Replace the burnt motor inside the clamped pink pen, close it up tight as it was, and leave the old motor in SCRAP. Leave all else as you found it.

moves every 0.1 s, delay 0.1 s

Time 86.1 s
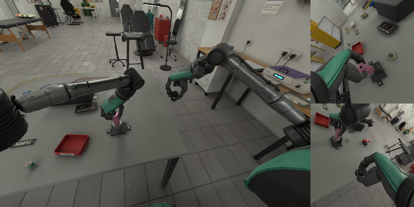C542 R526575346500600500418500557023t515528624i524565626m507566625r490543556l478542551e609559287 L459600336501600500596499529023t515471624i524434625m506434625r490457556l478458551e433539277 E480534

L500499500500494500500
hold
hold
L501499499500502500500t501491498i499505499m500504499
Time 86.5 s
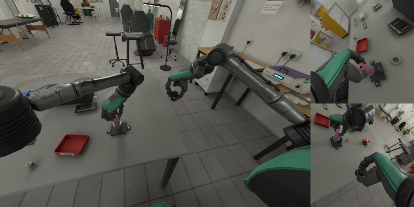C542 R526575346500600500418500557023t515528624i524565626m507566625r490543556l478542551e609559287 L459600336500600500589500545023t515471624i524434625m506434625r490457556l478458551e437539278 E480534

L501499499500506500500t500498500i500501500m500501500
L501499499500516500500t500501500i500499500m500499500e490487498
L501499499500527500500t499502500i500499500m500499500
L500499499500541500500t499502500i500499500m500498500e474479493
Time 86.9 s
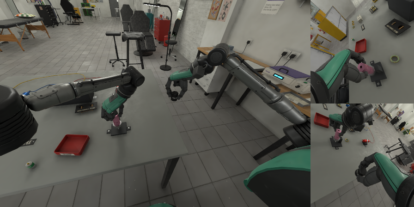C542 R526575346500600500418500557023t515528624i524565626m507566625r490543556l478542551e609559286 L459600336500600500592500539024t516472624i525433626m506433625r490457556l478458551e435538277 E480534

L499500499500551500500t500503500i500498500m500498500
L499500499500557500500t500505500i499496500m500495500r500502502l500501502
L500500498500558499500m500496500r500501504l500501503
L500499498500558499500t500503500r500502507l501502506
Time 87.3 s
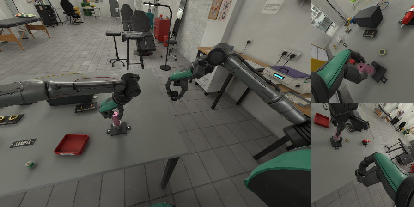C542 R526575346500600500418500557023t515528624i524565626m507566625r490543556l478542551e609559286 L459600336500600500595500469031t515476624i524430626m506430625r490457556l478458551e422530273 E480534

L499499498500557499500t500502500l501501503e456491471
L499499499501557499500r500500504
L499499500501557499500r500500502l500500502e464496469
L499500500500555499500r500500502
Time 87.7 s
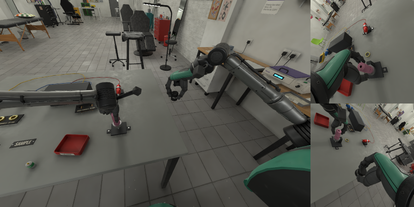C542 R526575346500600500418500557023t515528624i524565626m507566625r490543556l478542551e609559287 L459600335500600499542499409037t515479624i524427626m506427625r490459563l479460556e404526262 E480534

L499500500500552499500
L499500500500547499500r500500502l500500502e486501485
L498499501501541499500r500501501
L498499502501537499500r500501501
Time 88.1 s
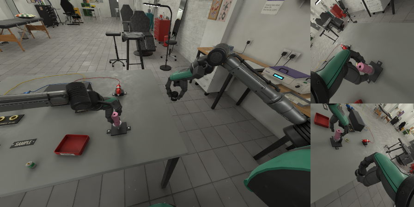C542 R526575346500600500418500557023t515528624i524565626m507566625r490543556l478542551e609559287 L459600335499600499470499405037t515479624i524427626m506427625r490459565l478460558e395526253 E480534

L499500502500537499500l501501501
L500500501500538499500e501532504
L500499501500539499500e505539507
L499500501500544499500e514540514
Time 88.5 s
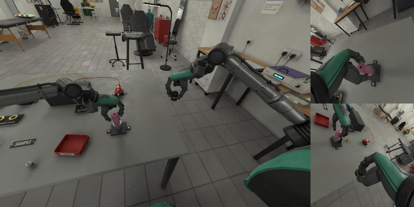C542 R526575346500600500418500557023t515528624i524565626m507566625r490543556l478542551e609559287 L459599335500600500426499433037t515479624i524427626m506427625r490460566l479461560e394533253 E480534

L499500501500552500500
L500500501501557500500
L501499501501558499500i500502499
L501500500500553499500t500496500i500506499m500505500
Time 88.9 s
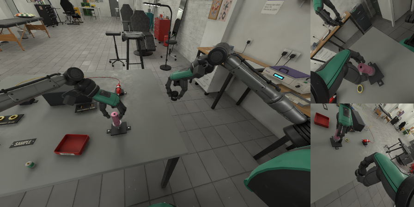C542 R526575346500600500418500557023t515528624i524565626m507566625r490543556l478542551e609558286 L458599336500600500400500496037t515479624i524427626m506427625r490460566l479461560e404546261 E480534

L501500500500544500500e550493529
L500500500501528501500t500496500i500504500m500505500
L499498500501510502500t500496500i500503500m500505500
L499500500500494502500i500503500m500505500
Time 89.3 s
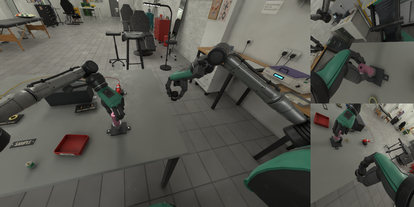C542 R526575346500600500418500557023t515528624i524565626m507566625r490543556l478542551e609559286 L459600336502600500416502554029t515476624i524433625m506432625r490460566l479461560e421545272 E480534

L499500500500483501500t500498500i500499500m500501500
L499500500500472501500t501492498i499502499m500502498r500500498l500500498
L499500499500461501500t502485496i499506498m500506497r500500497
L499499499500451500500t502485496m499508497r500500497l501500497e453498467
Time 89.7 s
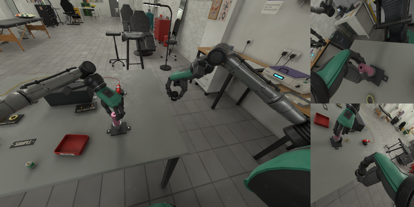C542 R526575346500600500418500557023t515528624i524565626m507566625r490543556l478542551e609559286 L459600336500600500407500536026t515474624i524434625m506434625r490460566l479461559e415546269 E480534

L499499499500444500500t502485496i499508498m499508497r500500497
L499499498500444500500r500500497l501499497
L500499498501449500500m500509497r500500497e472483474
L500499499501454500500r500500497l500500498
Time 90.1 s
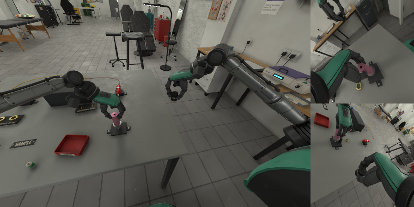C542 R526575346500600500418500557023t515528624i524565626m507566625r490543556l478542551e609559287 L458600336499600499406499465022t514471624i524434625m506434625r490460562l479461556e398544256 E480534

L500499499500457500500r500500497l500500498
L500499499500458500500
L500499498500459500500e499492499
L500499498500457501500r500499498l500499498
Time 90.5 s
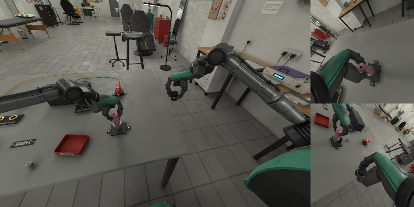C542 R526575346500600500418500557023t515528624i524565626m507566625r490543556l478542551e609559286 L459600335500600499444499417022t514471624i524435625m506434625r490460559l479460553e393536251 E480534

L500499499500454501500
L501499499500450501500
L501499499500444501500t503487497r499498499l500499499e526501527
L501499499500441501500
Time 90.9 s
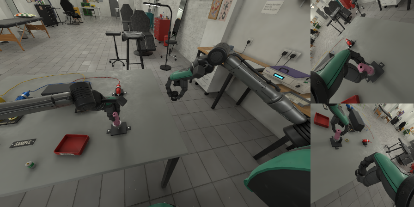C542 R526575346500600500418500557023t515528624i524565626m507566625r490543556l478542551e609559286 L459599335501600499505499400022t515471624i524434625m506434625r491459557l479459551e396536255 E480534

L501499500500439502500e541504534
L501499500499439502500
L501499500499439502500e548510529
L501499500499440501500e549503525
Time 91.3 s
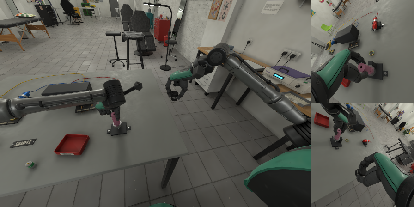C542 R526575346500600500418500557023t515528624i524565626m507566625r490543556l478542551e609559287 L459599336501600500578499437022t516472624i524435625m506435625r490458556l478458551e411539268 E480534

L501500500499440501500e551490522
L501499500499444502500e548486517
L501499500500452502500t501486495m500507497r500499500
L501499500500466501500
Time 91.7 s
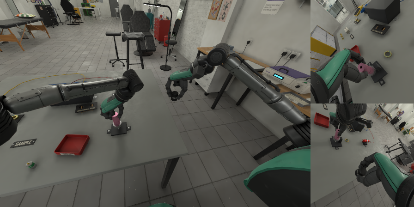C542 R526575346500600500418500557023t515528624i524565626m507566625r490543556l478542551e609559287 L459600336501600500599499515022t516472624i524435625m506435625r490458556l478458551e430537276 E480534

hold
L500499500500496500500
hold
L501499500500500500500
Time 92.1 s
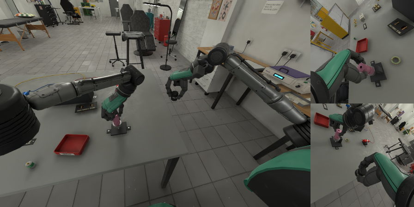C542 R526575346500600500418500557023t515528624i524565626m507566625r490543556l478542551e609559286 L459599336500600500590500544022t515472623i524435625m506435625r490457556l478458551e437539278 E480534

hold
hold
L501499499500502500500t501493499i499505499m500504499
L501499499500506500500t500499500i500501500m500501500
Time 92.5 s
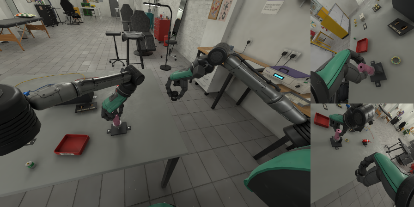C542 R526575346500600500418500557023t515528624i524565626m507566625r490543556l478542551e609559286 L459599336500600500590500544022t515472623i524435625m506435625r490457556l478458551e437539278 E480534

L501499499500516499500t500501500i500499500m500499500e491487499
L501499499500527499500t500501500i500499500m500498500
L501499499500541500500t499502500i500499500e474480492
L500500499500551500500t500503500i500498500m500498500
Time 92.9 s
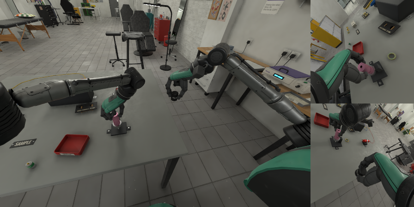C542 R526575346500600500418500557023t515528624i524565626m507566625r490543556l478542551e609559287 L459599336500600500598500518027t515473624i524432625m506432625r490457556l478458551e433535277 E480534

L500500499500556499500t500503500i500498500m500497500
Rt501513497i500494498m499492497 L499500498500557499500i500498499m500497499
L499499499501558499500i500499499
L499499498501558499500t500502500i500499500m500498500r500500503l500501501e457490472
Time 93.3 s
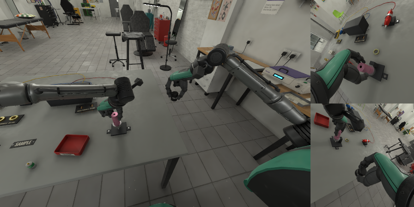C542 R526575346500600500418500557023t516527624i524565626m506566625r490543556l478542551e609559286 L459600335500600499581499442032t515476624i524429625m506429625r490457556l478458551e417529271 E480534

L499499499501558499500i500499501r500501504l500502505
L499500499500557500500t500502501i500499501r500504505l500501504e463498469
L499500500500554500500r500502505l501501506
L499500500500552499500t500501500r500500504e479499478
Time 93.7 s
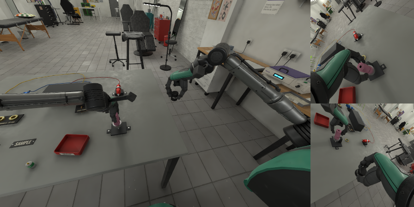C542 R526575346500600500418500557023t515527624i525564625m506566625r490543556l478542551e609559287 L459599335499600499513499401036t515478624i524428625m506427625r490460561l478460555e401526259 E480534

L498500500500547498500i500499500r500499503l501501504
L498499501501541498500r500500502l500500502
L498499501500537499500r500500502l500500501
L499499502500537499500
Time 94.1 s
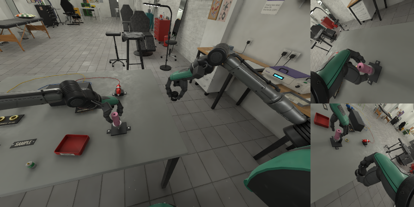C542 R526575346500600500418500557023t515527624i525564625m506566625r490543556l478542551e609559287 L459600335500600500451500413037t515479624i524427626m506427625r490459565l479461559e394527252 E480534

L499500502500538499500r500500501e500531503
L499500501501539499500e505539507
L499500500501544500500e514540514
L500500500501552500500
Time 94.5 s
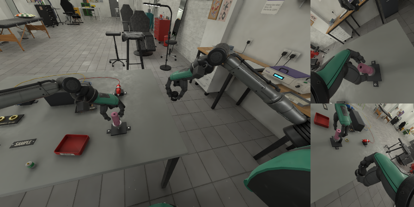C542 R526575346500600500418500557023t515527624i525564625m506566625r490543556l478542551e609559286 L458599335500600500413500450037t515479624i524427626m506427625r490459566l479461559e395538253 E480534

L500501500500557500500
L501499502500558499500i500501500
L501499502500553500500t500495500i500506500m500504500
L501500500500544500500t500491500e548493529
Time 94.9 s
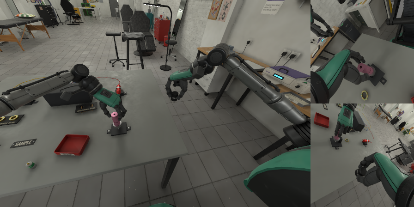C542 R526575346500600500418500557023t515527624i525564625m506566625r490543556l478542551e609559286 L458600336501600500403501526036t515479624i524428626m506427625r490460566l479461559e409547265 E480534

L500499500500528501500t500496500i500506500m500504500
L499499500501510501500t500502500i500505500m500504500
L499499500501494501500m500504500
L499499499500483501500m500504500
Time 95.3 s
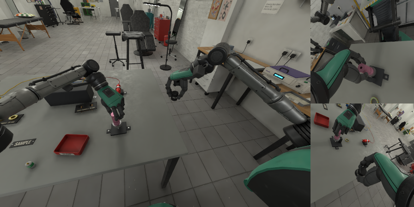C542 R526575346500600500418500557023t515527624i525564625m506566625r490543556l478542551e609559286 L459599335501600500416501554027t515476624i524435626m506433625r490460566l479461559e422545273 E480534

L499499500500472501500t500494499i499503499m500501499r500500499
L499500500500461501500t501487498i499506498m500503498r500500497l500500497
L498500500500451501500t501482496i498508497m500506497l501500497e454498467
L498499499500444501500t502485496i498509497r500500497
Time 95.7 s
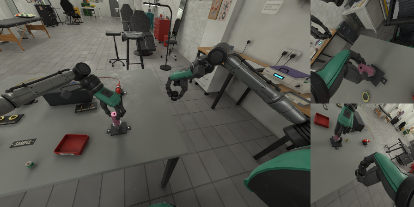C542 R526575346500600500418500557023t515527624i525564625m506566625r490543556l478542551e609559286 L459599335500600500401500513023t515473624i524436625m506434624r490460564l478461558e410546266 E480534

L499499499500444500500t502485496i498510497m500508497r500500497l501499498
L499499500501449499500t502487496l501499498e473483474
L499499500501454500500r500500497l500500498
L499499499500456500500r500500497l500500498
